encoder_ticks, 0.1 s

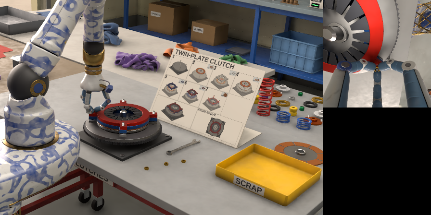R joints 6 32 32 121 -29 35 -100, 423 142 103, -1 0 -100, -83 56 1, 9, tips 0 -12 131, 10 6 132, -10 7 132. Torso joints 594. Base. Camera -721 -1141 822, 71 60 -37, 66 -75 6
2113,2417,2410,3419,1720,2445,913,9,0,-12,131,10,6,132,-10,7,132,594,0,0,2048

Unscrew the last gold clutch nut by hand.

2180,2444,2494,3419,1636,2473,635,0,0,-9,130,5,3,128,-4,3,128,594,0,0,2048
